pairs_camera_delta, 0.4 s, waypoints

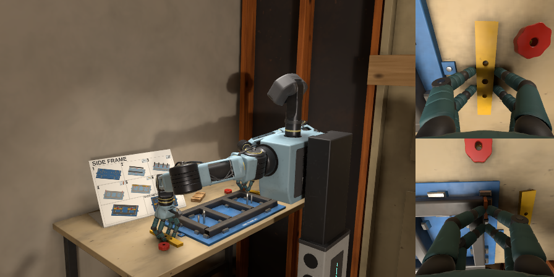R 196 259 1932, 3 98 20, 70 -16 69, 0, tips 18 -6 130, 19 10 131, -19 6 130, -19 -4 130. L -167 387 1480, -1 98 19, -71 13 -69, 29, tips 18 23 131, 19 -22 131, -19 -23 131, -19 23 131. Base. Camera 1531, 1 -98 -19

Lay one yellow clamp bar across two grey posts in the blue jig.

R: position x=+0 y=+1 z=+0 rotation rx=-0.1 ry=+0.0 rz=-0.2 thumb thumb_x=+0 thumb_y=+22 thumb_z=-13 index index_x=+0 index_y=-36 index_z=-26 middle middle_x=+0 middle_y=-31 middle_z=-23 ring ring_x=+0 ring_y=+32 ring_z=-25 | L: position x=+0 y=+0 z=+0 rotation rx=+0.1 ry=-0.1 rz=+0.0 grip=-20 thumb thumb_x=+0 thumb_y=-26 thumb_z=-11 index index_x=+0 index_y=+37 index_z=-19 middle middle_x=+0 middle_y=+38 middle_z=-19 ring ring_x=+0 ring_y=-37 ring_z=-19 | base forward=+0 left=+0 turn_left=+0.0
